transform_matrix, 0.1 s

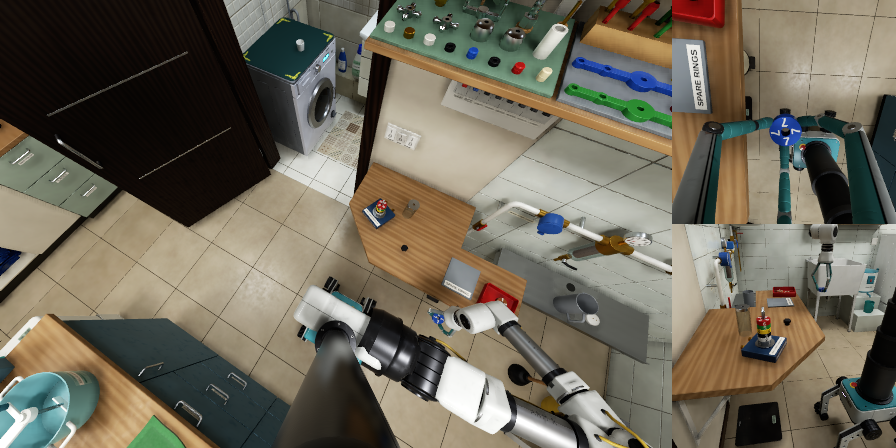R 224 -375 877, 0 -1 -100, -89 46 0, 39, tips 0 -24 199, 24 14 199, -22 14 199. Base. Camera 24 15 1962, 32 18 -93, 48 -88 -1
matrix: -0.462 -0.887 0.001 0.224 -0.887 0.462 -0.006 -0.375 0.005 -0.004 -1.000 0.877; gripper: 0.039; thumb: 0.000 -0.024 0.199; index: 0.024 0.014 0.199; middle: -0.022 0.014 0.199
base: 0.000 0.000 0.000

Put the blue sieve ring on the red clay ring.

matrix: -0.391 -0.920 -0.001 0.252 -0.920 0.391 -0.001 -0.349 0.002 0.000 -1.000 0.908; gripper: 0.024; thumb: 0.001 -0.009 0.195; index: -0.005 0.000 0.188; middle: 0.002 0.005 0.191
